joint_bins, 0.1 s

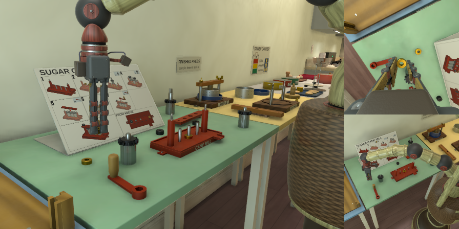R joints -52 49 14 57 0 60 -21, 513 611 146, 0 1 -100, 96 -29 0, 28. Torso joints 349. Base. Camera -101 991 355, 65 -72 -25, -73 -68 3

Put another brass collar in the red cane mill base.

131 116 132 140 128 124 125 38 128 128 128 128
